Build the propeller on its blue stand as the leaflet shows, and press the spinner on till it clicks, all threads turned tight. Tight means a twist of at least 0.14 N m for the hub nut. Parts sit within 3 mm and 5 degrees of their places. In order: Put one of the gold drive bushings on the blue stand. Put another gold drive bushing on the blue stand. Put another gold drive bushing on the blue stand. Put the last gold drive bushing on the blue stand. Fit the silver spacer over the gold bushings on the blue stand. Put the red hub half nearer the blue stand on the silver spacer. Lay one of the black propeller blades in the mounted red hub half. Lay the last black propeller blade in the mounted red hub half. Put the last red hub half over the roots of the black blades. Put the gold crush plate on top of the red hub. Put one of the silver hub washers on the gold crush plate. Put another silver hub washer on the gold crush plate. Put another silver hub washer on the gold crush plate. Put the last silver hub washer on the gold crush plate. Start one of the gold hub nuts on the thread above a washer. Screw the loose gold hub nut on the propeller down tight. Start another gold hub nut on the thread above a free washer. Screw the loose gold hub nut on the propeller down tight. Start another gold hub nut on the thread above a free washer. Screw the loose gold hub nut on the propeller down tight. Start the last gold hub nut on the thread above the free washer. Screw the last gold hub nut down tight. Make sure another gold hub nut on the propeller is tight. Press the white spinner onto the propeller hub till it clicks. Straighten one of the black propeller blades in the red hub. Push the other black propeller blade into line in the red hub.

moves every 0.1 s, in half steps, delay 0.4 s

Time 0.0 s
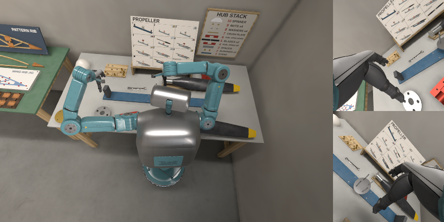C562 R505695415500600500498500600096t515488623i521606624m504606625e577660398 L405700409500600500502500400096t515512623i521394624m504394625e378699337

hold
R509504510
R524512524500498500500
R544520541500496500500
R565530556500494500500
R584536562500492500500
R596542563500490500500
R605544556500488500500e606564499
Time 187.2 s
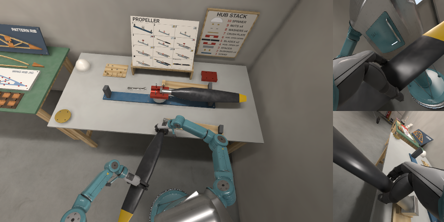C562 R500781356495599488407500536049t515514625i521581626m504577625e589737321 L465768265524594477409530529096t515511623i521398625m504402626e407704227

Rt501512498i500491499m500495499
Rt502525493i500482497m500490497
Rt503535488i500476495m500486496
hold
Rt503534489i499475495m501485496
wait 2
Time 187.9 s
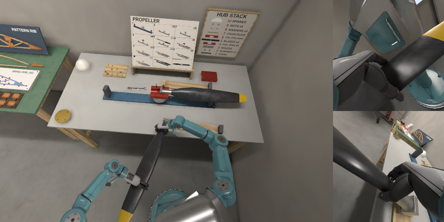C562 R500781356495599488407500536043t515520624i521580625m504577625e589737321 L465768265524594477409530529096t515511623i521398625m504402626e407704227

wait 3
R501496498
hold
hold
R500478500 L500480500
R499458498 L500464500502498501500
R499444498506500498500 L499466496506498500500
R501440496509500495500 L498476494508498498500
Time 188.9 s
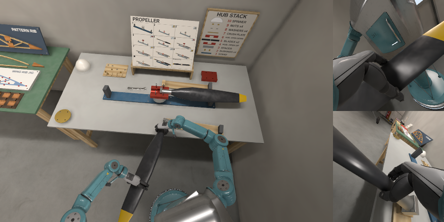C562 R500781356495599488407499536041t515521624i520579625m504576625e589737320 L465768265524594477409531529096t515511623i522398625m504402626e407704227

R499438496509500495500e502470512 L496482495510498497500
R497436497509500495500e498468513 L496482495511498497500
R493430492511500495500e493468512 L493472490510496497500
R490418486509500495500 L487456485510496497500
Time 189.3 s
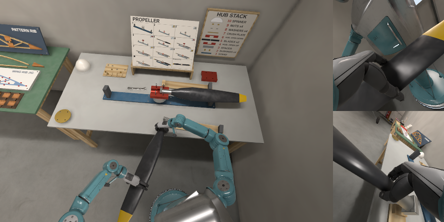C562 R500773356496599491407499536042t515521624i520579625m504576625e589734321 L465762265525595480410531530096t515511623i522398625m504402626e406701225

R481408479505500496500 L479434479506498500500
R472406471 L469420472502500501500
R458416458501502498500 L445420464500502500500
R442432446499506498500 L420434457500504500500
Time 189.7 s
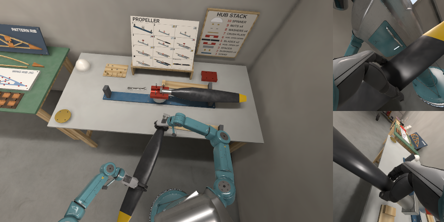C562 R499760355499600499407499537042t515521624i520579625m504576625e589728324 L464758263528595487411531532096t515511623i522398625m504402626e404700220

R432454441499510498500 L401456457501506502500
R432474441500510500500 L397476458499508502500e492494459
R444486452500510500500 L413488468499508502500e496494472
R459490467499508498500 L435492478499506502500
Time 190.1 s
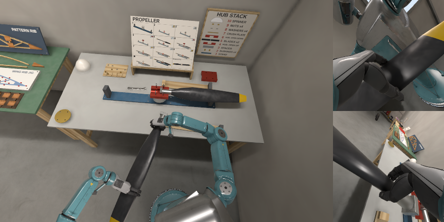C562 R492742348500600501407500538042t515521624i520579625m504576625e582721327 L454742257529595488412531535096t515511623i522398625m504402626e401694210

R478490482 L465494488
L488498495
hold
hold
